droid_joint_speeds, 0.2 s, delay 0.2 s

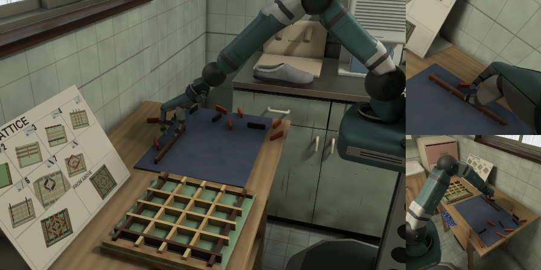R joints -24 38 98 1 19, 645 282 62, 3 22 -97, 99 15 6, 7, tips 15 31 124, 15 62 125, 7 43 74. Torso joints 545. Base. Camera 24 1308 662, 39 -80 -45, -90 -45 1

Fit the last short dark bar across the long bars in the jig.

[-0.01, 0.11, -0.02, -0.08, 0.00, 0.93, 0.000, 0.000, 0.000, 0.000, 0.000, 0.000, 0.000, 0.000, 0.000, 0.000, 0.000, 0.000, 0.00]
